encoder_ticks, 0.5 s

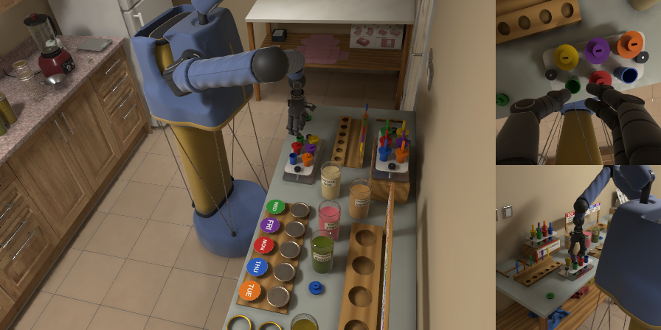R joints 115 15 -115 134 -62 6 -63, 488 9 163, 0 -1 -100, -5 -100 1, 24, tips 0 -24 177, 15 23 178, -15 23 178. Torso joints 698. Base. Camera 1187 -1380 1397, -44 59 -68, 86 50 -11
3360,2222,741,3570,1347,2120,1337,24,0,-24,177,15,23,178,-15,23,178,698,0,0,2048

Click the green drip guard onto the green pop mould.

3314,2063,777,3499,1345,2110,1429,25,0,-24,177,15,23,178,-15,23,178,698,0,0,2048
